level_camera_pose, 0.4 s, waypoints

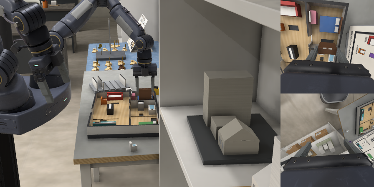R -253 370 1118, 23 96 15, 24 -21 95, 110. L 11 597 1766, 0 100 0, 100 0 2, 59. Base. Camera 709, -1 33 94, 100 2 0
R437593530523596515524479595110 L503649691500600500600500502059 B500500500

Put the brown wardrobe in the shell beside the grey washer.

L503658691500600500600500502049
